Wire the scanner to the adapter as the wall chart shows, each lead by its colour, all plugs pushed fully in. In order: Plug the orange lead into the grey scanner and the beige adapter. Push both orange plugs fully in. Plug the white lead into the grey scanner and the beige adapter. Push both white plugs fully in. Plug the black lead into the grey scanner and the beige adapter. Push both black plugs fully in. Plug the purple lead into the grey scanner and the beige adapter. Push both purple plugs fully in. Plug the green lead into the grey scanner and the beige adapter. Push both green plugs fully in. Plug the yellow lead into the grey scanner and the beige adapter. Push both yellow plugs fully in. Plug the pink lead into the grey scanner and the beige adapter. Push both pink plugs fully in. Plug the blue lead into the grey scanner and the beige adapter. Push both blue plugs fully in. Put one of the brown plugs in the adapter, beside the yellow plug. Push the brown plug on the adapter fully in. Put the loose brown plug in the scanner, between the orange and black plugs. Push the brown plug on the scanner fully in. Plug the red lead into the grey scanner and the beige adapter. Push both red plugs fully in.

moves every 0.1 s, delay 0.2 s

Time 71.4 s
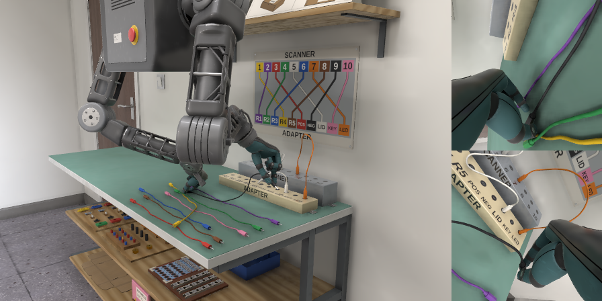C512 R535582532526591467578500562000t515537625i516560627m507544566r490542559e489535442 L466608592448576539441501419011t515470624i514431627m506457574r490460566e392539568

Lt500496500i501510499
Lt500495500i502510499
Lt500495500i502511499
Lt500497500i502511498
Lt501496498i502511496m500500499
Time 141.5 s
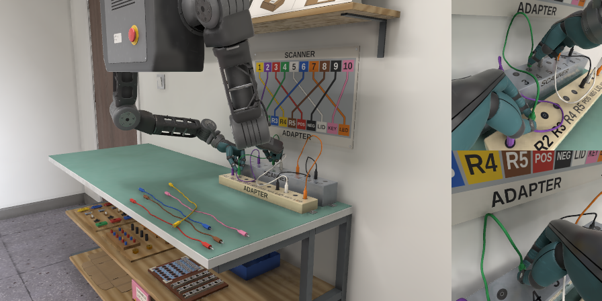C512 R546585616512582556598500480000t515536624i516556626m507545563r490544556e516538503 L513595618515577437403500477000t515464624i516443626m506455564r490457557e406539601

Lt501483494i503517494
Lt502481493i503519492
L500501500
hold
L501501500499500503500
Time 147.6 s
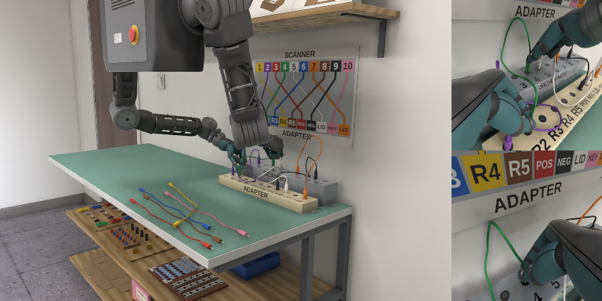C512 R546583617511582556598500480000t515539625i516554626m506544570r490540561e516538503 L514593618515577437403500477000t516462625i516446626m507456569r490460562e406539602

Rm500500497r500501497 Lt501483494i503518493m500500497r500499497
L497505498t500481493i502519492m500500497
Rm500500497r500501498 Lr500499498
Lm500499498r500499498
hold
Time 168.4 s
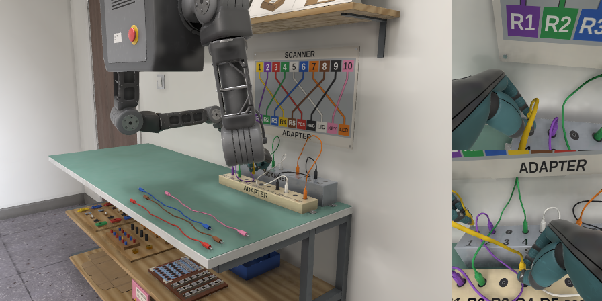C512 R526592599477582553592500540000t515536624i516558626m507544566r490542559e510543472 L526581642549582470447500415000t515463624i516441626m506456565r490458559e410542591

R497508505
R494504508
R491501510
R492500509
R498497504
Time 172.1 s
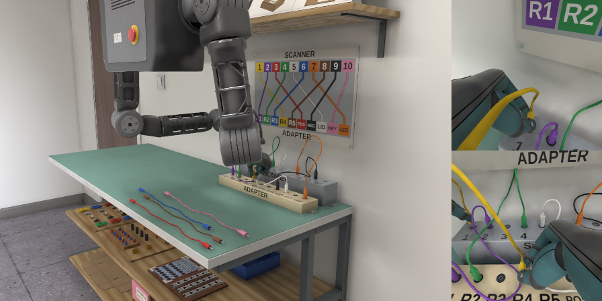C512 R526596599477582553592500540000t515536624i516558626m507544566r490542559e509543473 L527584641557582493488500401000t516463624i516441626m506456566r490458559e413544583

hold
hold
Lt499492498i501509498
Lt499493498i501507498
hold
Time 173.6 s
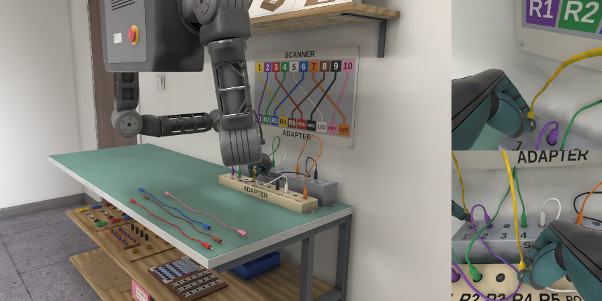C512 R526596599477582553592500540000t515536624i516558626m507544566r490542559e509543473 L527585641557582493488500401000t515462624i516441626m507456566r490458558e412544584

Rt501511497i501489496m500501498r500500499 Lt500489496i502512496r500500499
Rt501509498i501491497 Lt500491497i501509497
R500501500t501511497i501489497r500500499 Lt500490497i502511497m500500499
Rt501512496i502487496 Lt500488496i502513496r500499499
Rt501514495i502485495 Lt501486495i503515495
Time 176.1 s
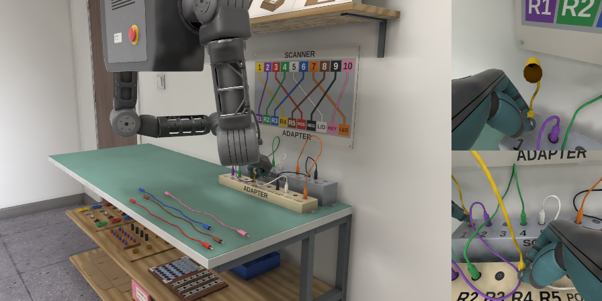C512 R526598599478582553592499540000t515537624i516558626m507545563r490543556e508543473 L527586641558582498488506401000t516461624i515441626m507455563r490456556e410543585

R500501500
L500501500
L500501500
R499501500
hold
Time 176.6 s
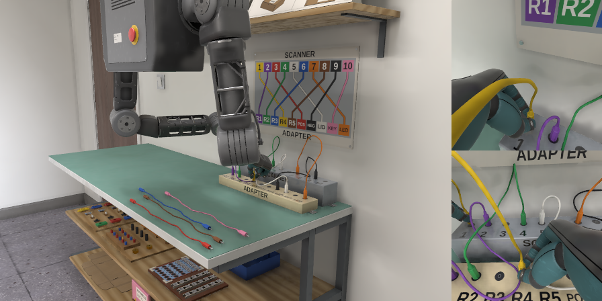C512 R526598599478582553592499540000t515537624i516558626m507545563r490543556e508544474 L527586641557582497488505401000t515462624i515441626m507455563r490456556e410543585

hold
hold
hold
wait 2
Le498499505
L499502499501500500500e497499507
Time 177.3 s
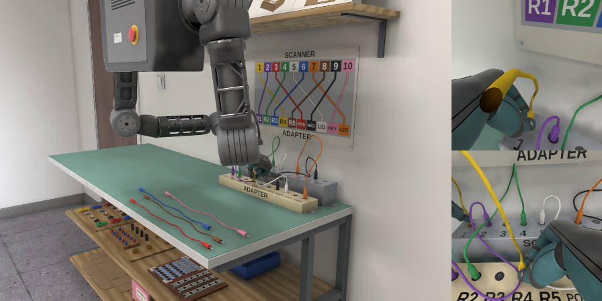C512 R526598599478582553592499540000t515537624i516558626m507545563r490543556e508544474 L527586641557582497488505401000t516462624i515441626m507455563r490456556e410543585

L499503499e498499505
L499504499e499500501
L499505499
L499506499
hold
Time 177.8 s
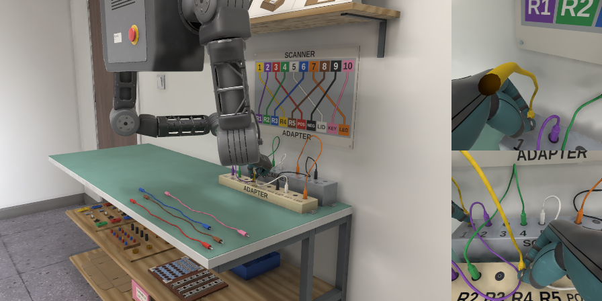C512 R526598599478582553592499540000t515537624i516558626m507545563r490543556e508544474 L526586641558582498488507401000t516462624i515441626m507455563r490456556e410543587

Lt500484494i504520492
L500503499
L500501499
hold
hold
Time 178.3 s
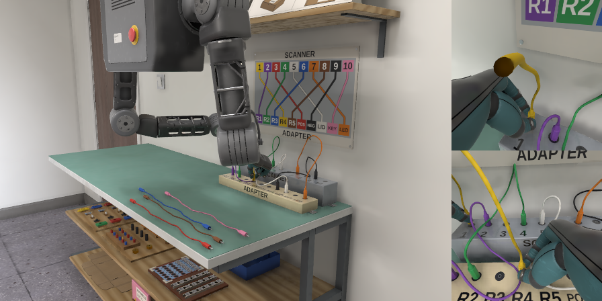C512 R526598599478582553592499540000t515537624i516558626m507545563r490543556e508544474 L526586641557582498488506401000t516462624i518441626m507455563r490456556e410543587

hold
hold
hold
hold
hold
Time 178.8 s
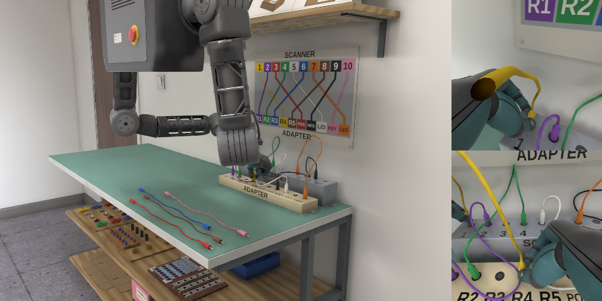C512 R526598599478582553592499540000t515537624i516558626m507545563r490543556e508544474 L526586641557582498488506401000t516462624i519442626m507455563r490456556e410543587

Lt501485494i501519492
L501500500t500493498i500509497
L502500501t500501500i500499500
Lt500502500i500497500
Lt500504500i500496500
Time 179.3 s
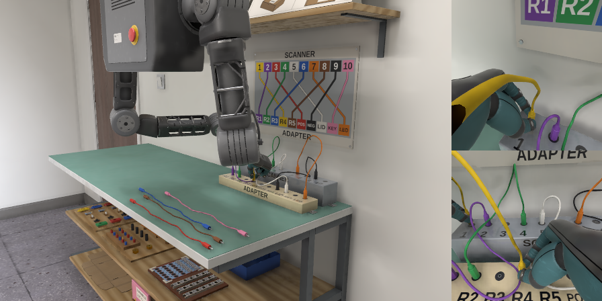C512 R526598599478582553592499540000t515537624i516558626m507545563r490543556e508544474 L527586641557582498488506401000t516463624i518441627m507455563r490456556e410543587

Lt500505500i499495499m500501503r500501503
L501499500t500505500i498498499m500501506r500502506
L500495500498499500500t500502500i498500499m500500506r500503507
L500491501496499500500i498501500m500500506r500502506
L501490502496500500500m500500502
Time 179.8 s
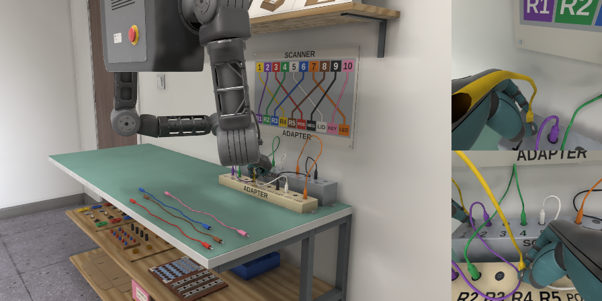C512 R526598599478582553592499540000t515537624i516558626m507545563r490543556e508544474 L527586641557582498488506401008t516469624i517436626m507456567r490458560e410543587

Rt500518493 L501491502497500500500m500500502r500500502
L500494500498500500500m500500502
L500498500r500500501
Lm499500502
hold
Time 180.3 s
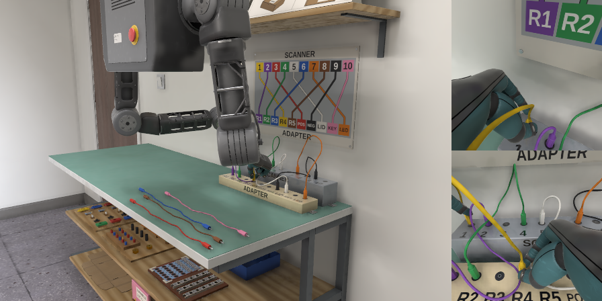C512 R526598599478582553592499540000t515538624i516558626m507545563r490543556e508544474 L527582641557582493489500401007t516469624i516437626m507456572r490460566e411543589

hold
Lm500500501
Lt499496500i500506500
L499501499
L498501499i501506500
Lt500497501i501506500
Lt500497501i501506500
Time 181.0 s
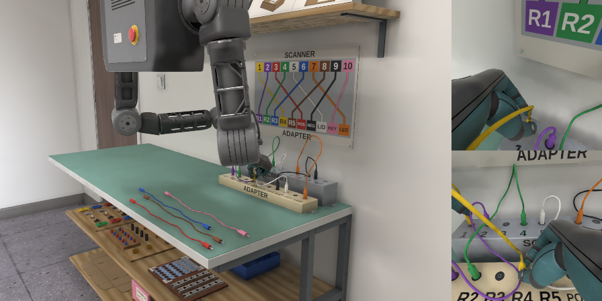C512 R526598599478582553592499540000t515538624i516558626m507545563r490543556e508544474 L527582641557582493488500401002t515466624i516441626m506456574r490460566e411543589

Lt500495500i500506499
Lt501496498i501505498
Lt501487496i502513496m500500498r500500498
L500501499t502481494i504519493m500500497r500500497
L499503499t502480493i504521492m500500497
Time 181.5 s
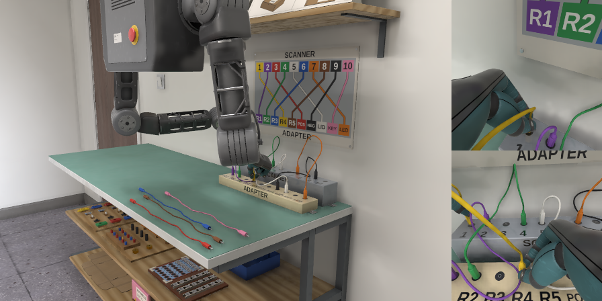C512 R526598599478582553592499540000t515538624i516558626m507545563r490543556e508544474 L527582641557582494488500401000t515464625i516446626m506456574r490460566e410543589

L499505499i504520492m500500497r500500497
L498507499t502479492m500500497r500500497
L498508498m500500497
L497508498m500500497r500499497
hold
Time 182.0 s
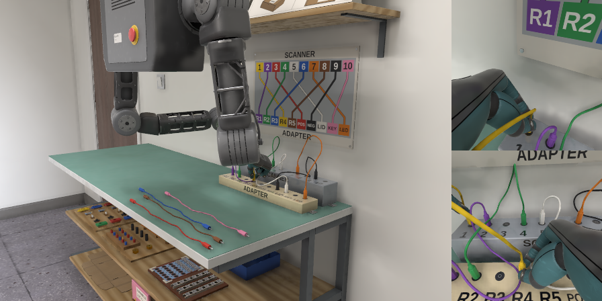C512 R526598599478582553592499540000t515538624i516558626m507545563r490543556e508544474 L527582641558581494488501401000t515464625i517449626m506456570r490460561e410543589

Lm500500497r500499497
hold
Rt502517494 L498508498m500500497r500499498
L497510497
L495512496e497499502
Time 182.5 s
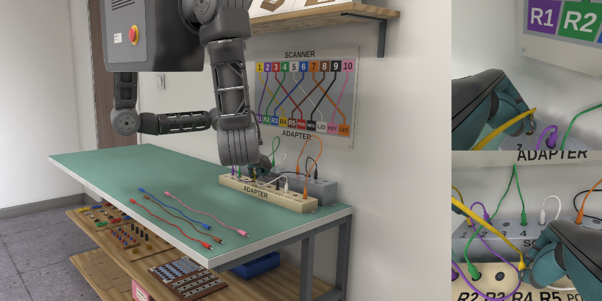C512 R526598599478582553592499540000t515538624i516558626m507545563r490543556e508544474 L527582641558581494488501401000t515464625i517449626m506456565r490458557e410543588

L494514496499500502500e497499501
R499501499 L494516496
hold
hold
hold
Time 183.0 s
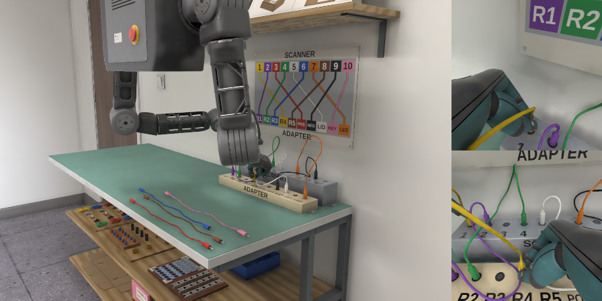C512 R526598600478582553592499540000t515537624i516558626m507545563r490543556e508543474 L526584641558581494488501401000t517464625i517449626m506456563r490458556e409542589

hold
hold
hold
hold
hold
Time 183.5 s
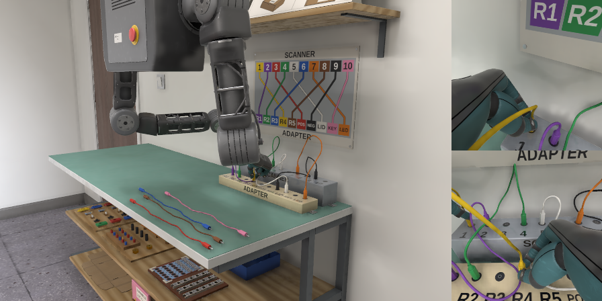C512 R526598600478582553592499540000t515537624i516558626m507545563r490543556e508543474 L526584641558581494488501401000t517464625i517449626m506456563r490458556e409542589

hold
Lm500499499r500499500
L499505497t500482494i503516494m500499500r500500501
L501500499t499492497i501504498m500501505r500501504
L501500500t498502499i498489501m500502508r500502508
L500500499t498505499i498489500m500500506r500500507
L495498497t498505499i498487499m500500506r500501505
L491495494t499504500m500500502r500501503
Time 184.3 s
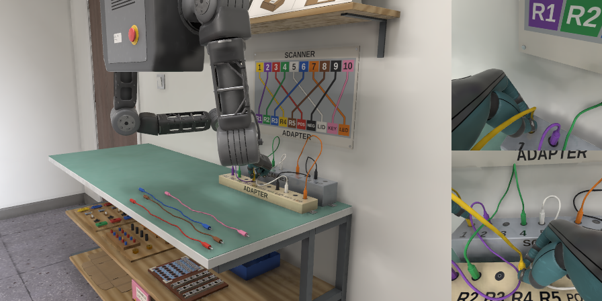C512 R526598599478582553592499540000t515537624i516558626m507545563r490543556e508544474 L526584642557582493488500401000t516465625i516447626m506457568r490459560e410542589

L484488489i500497499m500500502
L479482481i500501500m500500502
L476481472500502500500e470494490
L478483465500505500500m500500501
L482491459500508500500
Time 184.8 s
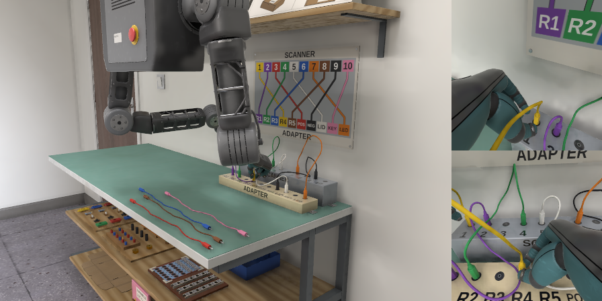C512 R526598599478582553592499540000t515537624i516558626m507545563r490543556e508543474 L520579636557582493488500401008t515470624i515436625m506456573r490460566e403541586

L485500454500510500500
L487505451500512500500
L489507452500512500500e477490492
L495511458500510500500e486493493
L501516466500507500500e495498492
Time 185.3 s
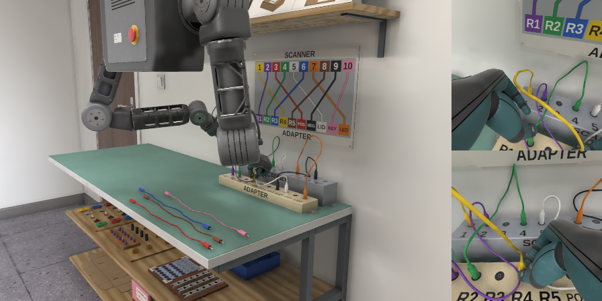C512 R526598599478582553592499540000t515537624i516558626m507545563r490543556e508544474 L510575614555582485474500404008t515470624i515437625m506457574r490460566e387537579

L507520476499504500500
L511522485
L511517491
L507511494
L503505497
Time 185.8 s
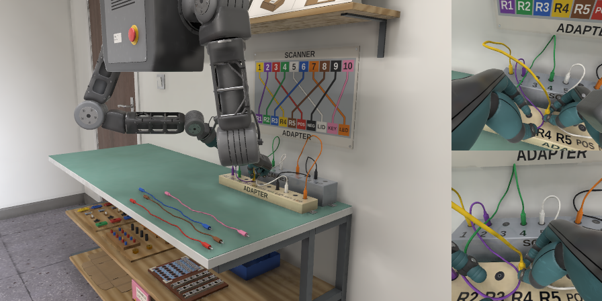C512 R526598599478582553592499540000t515537624i516558626m507545563r490543556e508544474 L512585597553582479463500407008t515470624i515437625m506457574r490460566e387537574

L501502500
hold
hold
hold
hold
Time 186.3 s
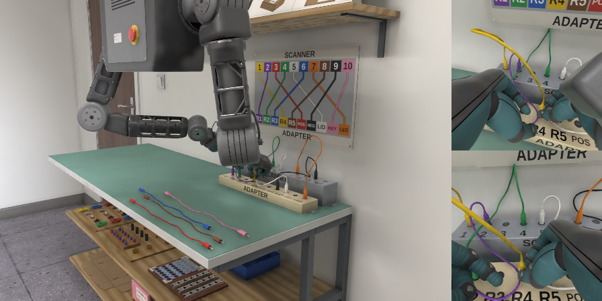C512 R526598599478582553592499540000t515537624i516558626m507545563r490543556e508544474 L513587596553582479463500407008t515470624i515437625m506457574r490460566e388537573

Lt500495500i500504500
hold
Lt500495500i500504500
Lt500496500i500504500
Lt501496499i501503499
Lt502484494i503516494m500500498r500500498
Lt501495499i501505499m500500499r500500499
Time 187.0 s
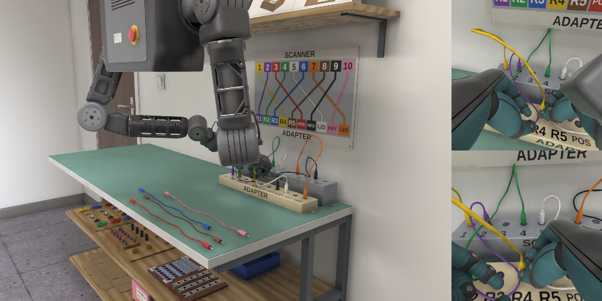C512 R526598599478582553592499540000t515537624i516558626m507545563r490543556e508544474 L513586596553582479463500407000t515464624i516442625m506457574r490460566e388537573

Lt501487495i502512495m500500498r500500498
Lt501494498i501506498m500500497r500500497
Lt500502501i499498501m500500501r500500501
L501502499t500501500m500500501r500499500
L503506499t500504501i499496501m500500503r500500503
L504510498t501497499i501503499m500500501r500500501
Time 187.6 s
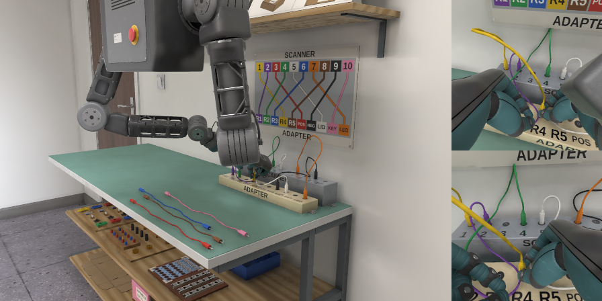C512 R526598599478582553592499540000t515537624i516558626m507545563r490543556e508544474 L513587596553582479463500407000t515460623i517446625m506457572r490460564e388537573

L506514498t500502501i500499501m500500501r500500502
L506515498
L505514498
L503513498
L501512499
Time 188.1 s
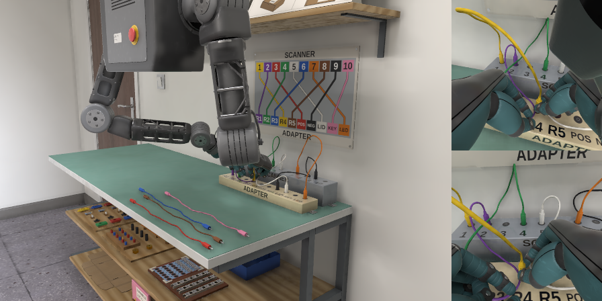C512 R526598599478582553592499540000t515537624i516558626m507545563r490543556e508544474 L516593595553582479463500407000t515462624i516444626m506457574r490459566e392539571

L500510501
Rt500518493 L499509502
L498506504
L498503507
L498501510e498500512
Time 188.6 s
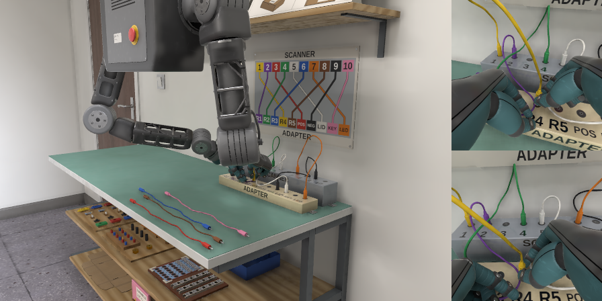C512 R526598599478582553592499540000t515538624i516558626m507545563r490543556e508544474 L517599595553582479463500407000t515462624i516444626m506457574r490459566e394539570

L498500511
L497500511
L498500509
L499500505t500499500
hold
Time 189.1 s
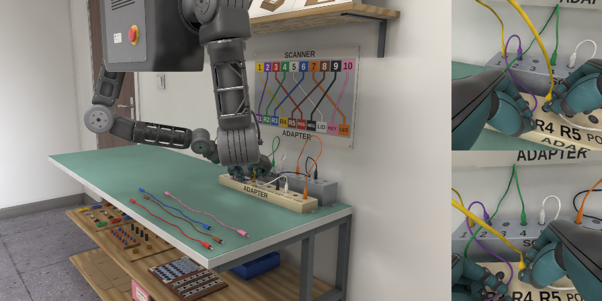C512 R526598599478582553592499540000t514538624i516558626m507545563r490543556e508544474 L515599600553582479463500407000t515463625i516444626m506457574r490459566e393539575

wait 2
R500501500t501509497i502491497
R501500500t500501500i500499500
Rt500498500i500502500
Rt499496500i499504500
Rt500494500i499506499m500500502r500499502
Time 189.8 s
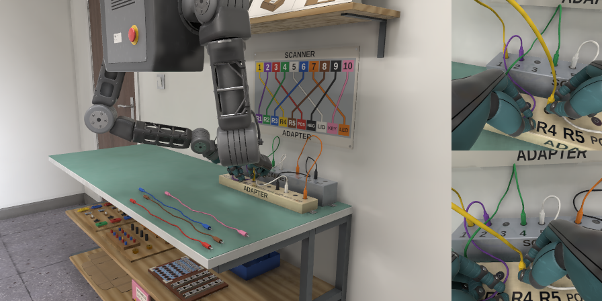C512 R526598599478582553592499540001t515536624i516559627m507545563r490543556e508544474 L515599601553582479463500407000t515462625i516444626m506457574r490459566e393539576

R500499501i499504499m499501504r500499505
R500495502t501498500i500501499m499500505r500498506e505499500
R499491502m500497505r500499506
R499490501500500501500m500497505r500499504
R499491501499500501500i500499500m500500505r500500503
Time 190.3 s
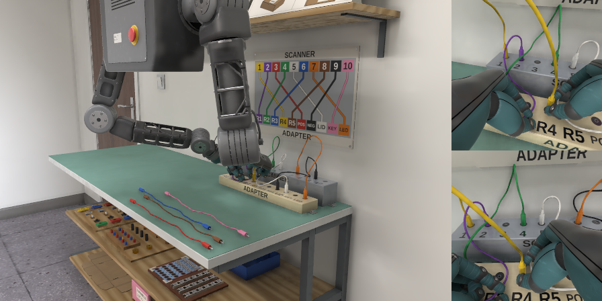C512 R526597599478582553592499540009t515531624i515564625m506545567r490541561e509543474 L515599601553582479463500407000t515462625i516444626m506457574r490459566e393539576

R500494501
Rm500500502r500500501
Rm500500501
hold
Rt500505500i500495500
hold
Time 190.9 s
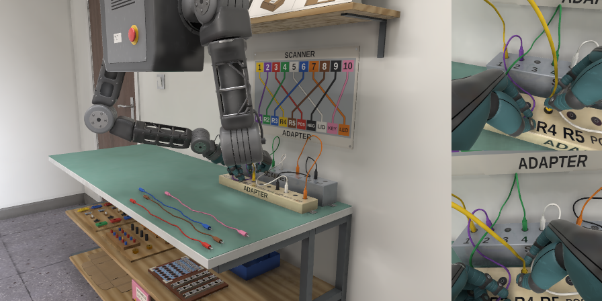C512 R526593600477582552592500539007t515531624i515563625m506543574r490540566e510543474 L515599601553582479463500407000t515462625i516444626m506457574r490459566e393539576

R500501500i501495500
Rt500504500i501495500
Rt500504500i501495500
Rt500504500i501495500
Rt500503499i500496499
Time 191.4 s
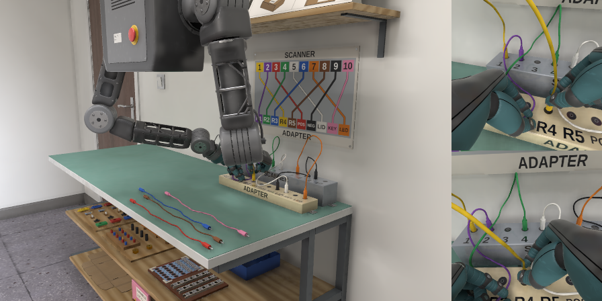C512 R526593600477582553592500539000t515537625i516556626m506544574r490540566e510543474 L515599601553582479463500407000t515462625i516444626m506457574r490459566e393539576

Rt501511497i502488496m500500498r500500498
Rt502518494i503482493m500500497r500500497
R500502499t502519493i503481492m500500497r500500497
R499504499m500500497r500500497
R499505499t501518493m500500497r500500497
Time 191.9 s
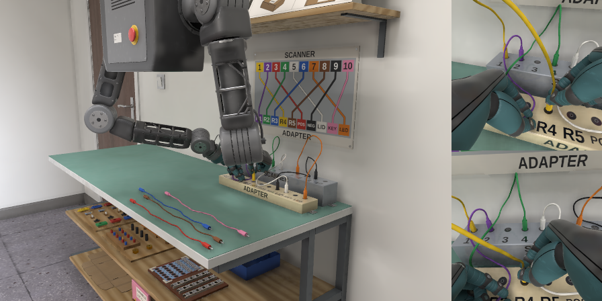C512 R526593600477582553592500539000t516539625i518554626m506544572r490540564e510543474 L515599601553582479463500407000t515462625i516444626m506457574r490459566e393539576

R500506499m500500497r500500497
R500506498m500500497r500500497
hold
Rm500500497r500501497
hold
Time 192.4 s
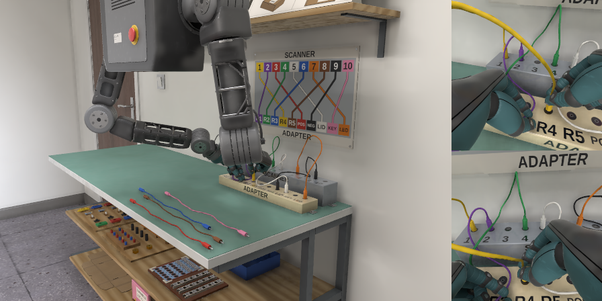C512 R526594600477582553592500540000t516540624i521554626m506544567r490540559e509543474 L515599601553582479463500407000t515462625i516444626m506457574r490459566e393539576

hold
Rm500501498r500501499 Li500500499
R500506498
R500508497
R499511495499501500500
R498513494 Li500500501
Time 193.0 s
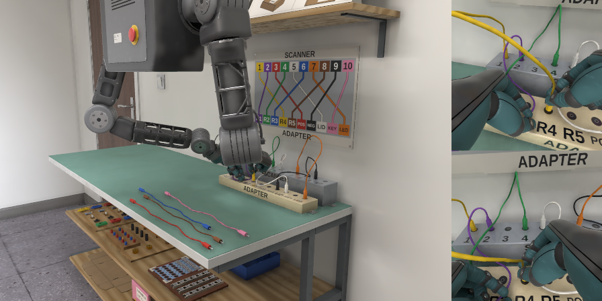C512 R526594600477581553592500540000t516540624i521554626m506545563r490542556e509543473 L515599601553582479463500407000t515462625i516445625m506457574r490459566e393539576

R498515494
hold
hold
hold
R500505498t500514495i498482493m500500501r500501501 Lt499510500i498488499
R501500500t499503498i497492496m500499505r500499504 Lt500510500i498486499
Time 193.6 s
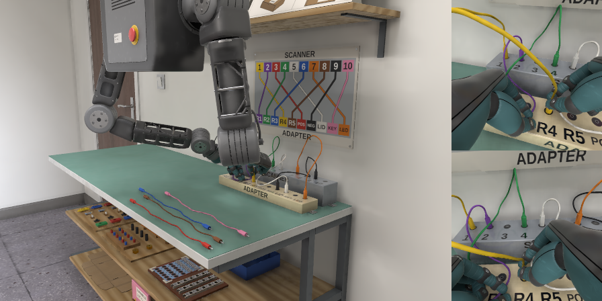C512 R526596599478581554592499539000t517541624i521554626m506545563r490542556e508543473 L516599601553582479463500407000t515462625i516445626m506457574r490459566e393539576

R501500500t500492500i498505499m500501507r500497507 Li498485499
Rt501489500i499511499m500499509r500498507 Li498490500
R500497496t501488501i498512500m500499507r500499506 L500497500502501502500
R499491493t500493501i498509500 L500493500504502505500
R496483487t500498500i499502500 L499487499507504509500i500501501
